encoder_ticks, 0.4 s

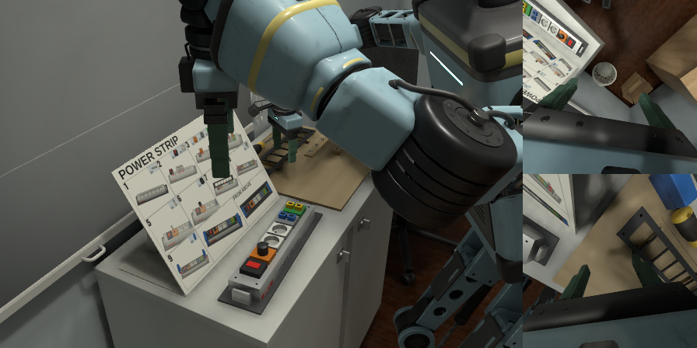R joints 78 71 -80 111 -106 76 16, 400 -384 101, 0 0 -100, 43 -90 0, 75. L joints 123 40 -75 84 -80 115 -133, 509 263 459, 0 0 -100, 0 100 0, 110. Torso joints 473. Base. Camera 457 838 753, 1 -86 -51, -100 1 -2
2932,2858,1134,3315,841,2915,2225,75,3444,2508,1192,3002,1136,3357,536,110,473,0,0,2048

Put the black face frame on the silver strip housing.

2916,2938,1145,3233,895,2869,1864,83,3444,2508,1191,3001,1136,3357,536,110,473,0,0,2048
